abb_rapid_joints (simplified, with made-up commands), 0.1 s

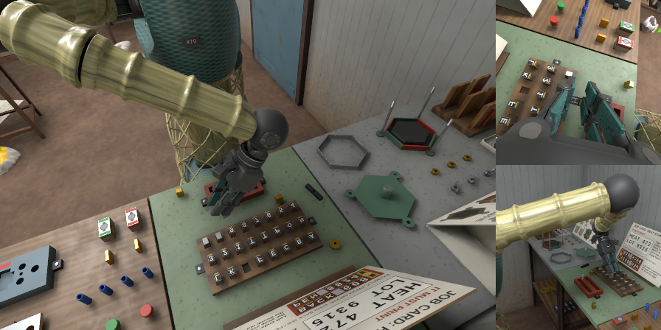R joints 108 10 57 97 93 91 -19, 721 -9 973, 11 -55 -83, -98 -18 -2, 19. Torso joints 714. Base. Camera 1083 15 1529, -64 9 -76, 22 97 -6
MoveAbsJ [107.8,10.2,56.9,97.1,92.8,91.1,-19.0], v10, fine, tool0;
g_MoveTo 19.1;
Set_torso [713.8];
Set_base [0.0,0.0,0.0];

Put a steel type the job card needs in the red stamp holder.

MoveAbsJ [108.7,11.6,56.6,104.1,93.5,91.0,-13.7], v300, fine, tool0;
g_MoveTo 7.8;
